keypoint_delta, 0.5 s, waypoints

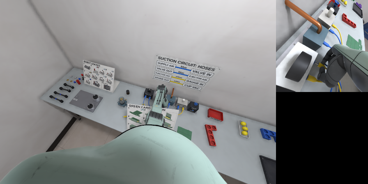R 229 944 515, -36 92 17, 81 40 -44, 0, tips 21 42 127, 24 68 131, 8 54 76, -13 52 67. Base. Head 20 55. Camera 993, 0 82 58, 100 0 0

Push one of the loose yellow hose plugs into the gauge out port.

R504501509496497502503501498t504522488i505478486m500500500r500499500 B500500500
